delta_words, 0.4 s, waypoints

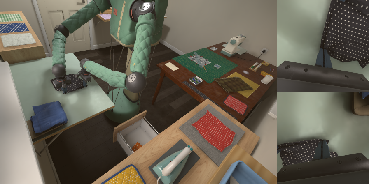R -449 844 791, -2 100 2, -71 0 -70, 2. L -325 844 890, -13 99 -7, -69 -4 73, 2. Base. Camera 1663, 11 69 72, 99 -16 0

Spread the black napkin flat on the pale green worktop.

R left 1 open 1 L left 1 down 1 away 1 tipaway 0 open 1 B500500500
